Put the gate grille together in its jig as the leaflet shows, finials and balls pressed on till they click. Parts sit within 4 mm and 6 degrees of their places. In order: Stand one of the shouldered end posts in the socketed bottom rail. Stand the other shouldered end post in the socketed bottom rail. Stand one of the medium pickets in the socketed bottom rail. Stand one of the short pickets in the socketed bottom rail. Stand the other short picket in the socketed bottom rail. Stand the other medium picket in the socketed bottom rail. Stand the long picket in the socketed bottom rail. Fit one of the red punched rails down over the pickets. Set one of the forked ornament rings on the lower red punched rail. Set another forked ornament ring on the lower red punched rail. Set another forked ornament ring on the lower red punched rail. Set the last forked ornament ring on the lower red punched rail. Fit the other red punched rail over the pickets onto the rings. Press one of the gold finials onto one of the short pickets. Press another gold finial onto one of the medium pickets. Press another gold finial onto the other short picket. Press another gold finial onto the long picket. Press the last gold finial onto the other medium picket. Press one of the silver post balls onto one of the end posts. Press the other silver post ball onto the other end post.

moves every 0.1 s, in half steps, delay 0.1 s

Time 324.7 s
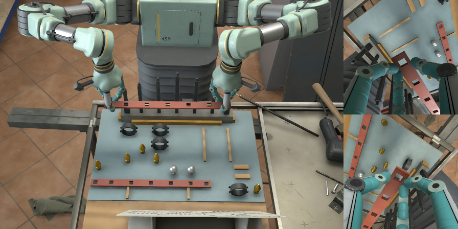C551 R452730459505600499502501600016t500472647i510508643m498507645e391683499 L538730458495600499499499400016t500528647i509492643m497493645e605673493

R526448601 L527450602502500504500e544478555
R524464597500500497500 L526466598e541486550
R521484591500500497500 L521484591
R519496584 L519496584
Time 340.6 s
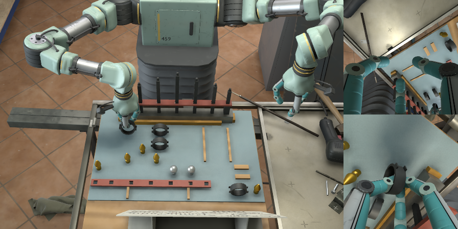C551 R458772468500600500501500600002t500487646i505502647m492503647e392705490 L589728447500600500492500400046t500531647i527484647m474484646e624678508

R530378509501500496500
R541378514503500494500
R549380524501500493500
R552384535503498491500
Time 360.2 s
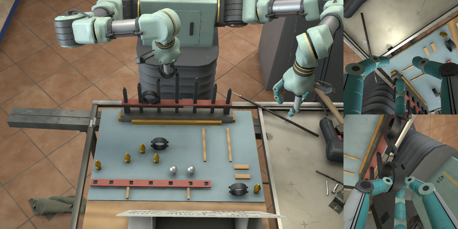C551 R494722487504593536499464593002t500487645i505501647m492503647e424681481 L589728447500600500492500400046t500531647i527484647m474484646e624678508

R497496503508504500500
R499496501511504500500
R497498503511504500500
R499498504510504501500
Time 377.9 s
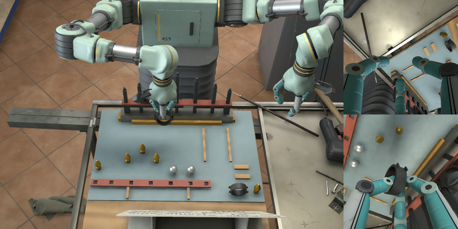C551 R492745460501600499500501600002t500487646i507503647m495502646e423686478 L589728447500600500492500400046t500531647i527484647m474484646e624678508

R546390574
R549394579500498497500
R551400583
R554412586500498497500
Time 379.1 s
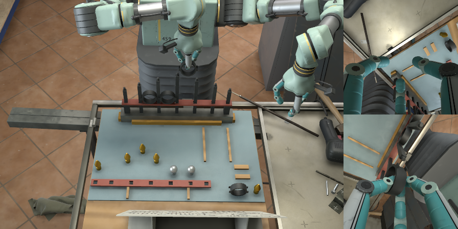C551 R510721486502599514498486599002t500487646i507503647m495502646e439673481 L589728447500600500492500400046t500531647i527484647m474484646e624678508

hold
R499498504503500500500
hold
R499498501
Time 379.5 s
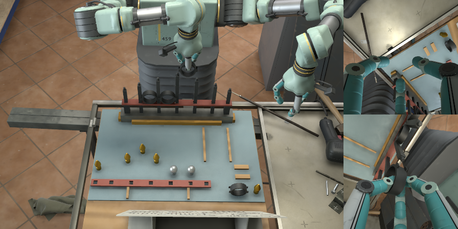C551 R510721486503598518498483598002t500487646i507503647m495502646e439674481 L589728447500600500492500400046t500531647i527484647m474484646e624678508

hold
hold
R496502504
R497506506
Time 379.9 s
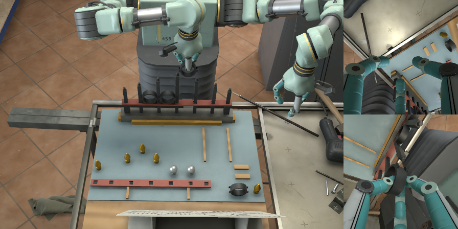C551 R510721486502598518498482598002t500487646i507503647m495502646e439674481 L589728447500600500492500400046t500531647i527484647m474484646e624678508

R496512507
R495516506
R495520506
R496522504
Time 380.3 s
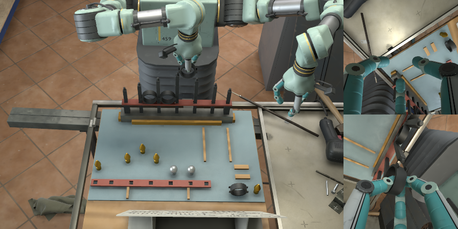C551 R510724487503598518498482598002t500487646i507503647m495502646e439676480 L589728447500600500492500400046t500531647i527484647m474484646e624678508

R497524503
R497526503
R497526503
R497526503
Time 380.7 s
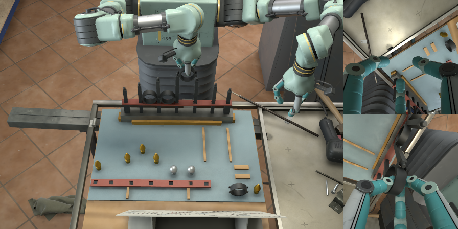C551 R510728487502598518498482598002t500487646i507503647m495502646e439679478 L589728447500600500492500400046t500531647i527484647m474484646e624678508

R497526503
R497528503
R497528503
R497528503
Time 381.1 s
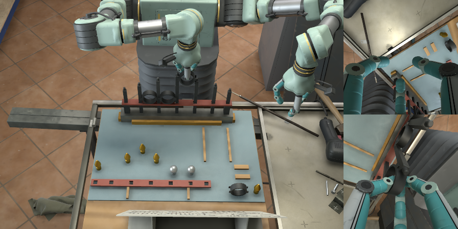C551 R510733487502598518498482598002t500487646i507503647m495502646e438682477 L589728447500600500492500400046t500531647i527484647m474484646e624678508

R499528501494500500500
R497528503489500500500
R499530504479498502500
R499532504470498502500
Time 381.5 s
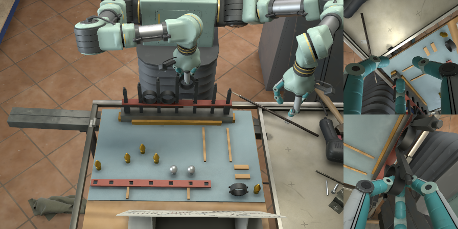C551 R510738486502599513498487599002t500487646i507503647m495502646e438684476 L589728447500600500492500400046t500531647i527484647m474484646e624678508

R500534503462498503500
R499536501456500503500
R499538501453500503500
R499538501453500503500
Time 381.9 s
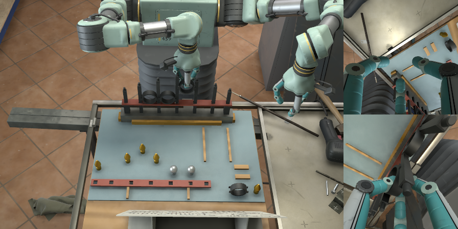C551 R510745486500600491498509600002t500487646i507503647m495502646e441681477 L589728447500600500492500400046t500531647i527484647m474484646e624678508

R499538501456498503500
R499536501462498503500m505498498
R497536503470500502500
R497534506480500501500
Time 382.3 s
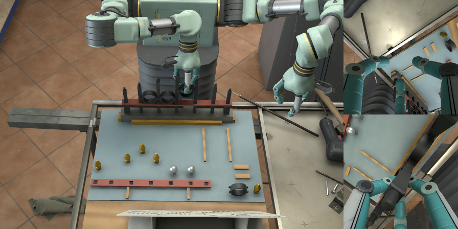C551 R510751485499595469497531595002t500487646i507503647m495502647e448679478 L589728447500600500492500400046t500531647i527484647m474484646e624678508

R497534506489500500500
R497532506
R497528506499500501500
R497522506
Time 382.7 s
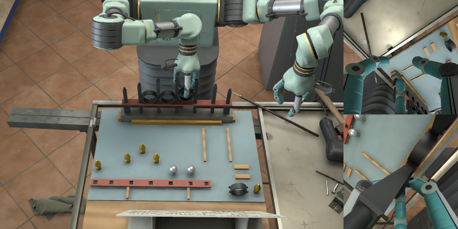C551 R510756485498594465497535594002t500487646i507503647m495502647e451681477 L589728447500600500492500400046t500531647i527484647m474484646e624678508

R497514506
hold
hold
hold
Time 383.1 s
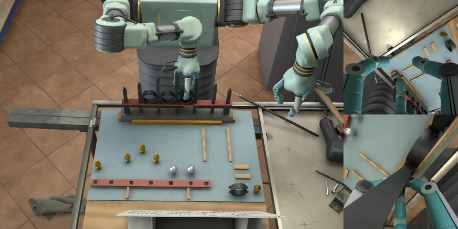C551 R510758486498594465497535594002t500487646i507503647m495501647e452682476 L589728447500600500492500400046t500531647i527484647m474484646e624678508

R500498503
R503498503
hold
hold
R500500503
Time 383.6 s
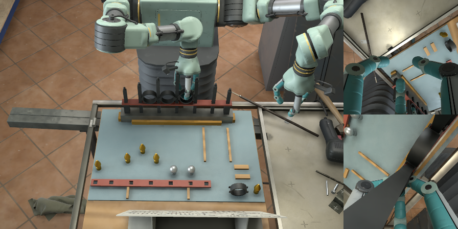C551 R510758486498594465497535594002t500487646i507503647m495501647e452682476 L589728447500600500492500400046t500531647i527484647m474484646e624678508

R499502501
R499504501
hold
R497502503
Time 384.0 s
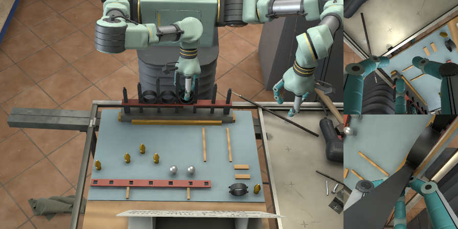C551 R511759485498594465497535594002t500487646i507503647m495501647e452683476 L589728447500600500492500400046t500531647i527484647m474484646e624678508

hold
hold
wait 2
R497494503
R497490503
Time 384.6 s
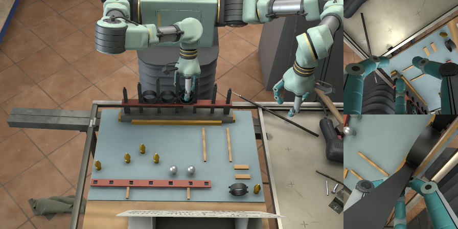C551 R510759486498594465497535594001t500487646i507502647m495501647e452683476 L589728447500600500492500400046t500531647i527484647m474484646e624678508

R494490503497500500500
R493492502
R492494503496500499500
R492496503494500500500
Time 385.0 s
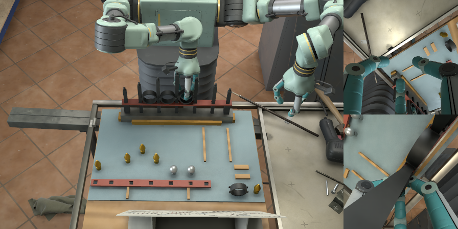C551 R510759485498593464496536593002t500487646i507503647m495501647e452682476 L589728447500600500492500400046t500531647i527484647m474484646e624678508

R492496503494500500500
R492498503494500500500
hold
R493498502
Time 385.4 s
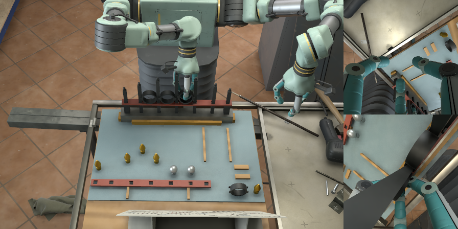C551 R509759485498592461496539592002t500487646i507503647m494501647e452681476 L589728447500600500492500400046t500531647i527484647m474484646e624678508

hold
hold
R500496503503500500500t500508497i488494493m513494492
R504496504t500517491i478488483m524488482
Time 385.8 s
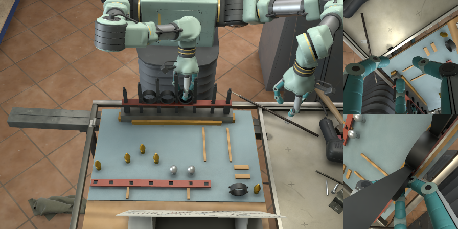C551 R509758485498592461496539592001t500487646i506503646m494501647e452681476 L589728447500600500492500400046t500531647i527484647m474484646e624678508

R509496503506500500500t500524484i469483471m533483469
R511496502506500500500
Rt500522486i469483472
Rm532484471
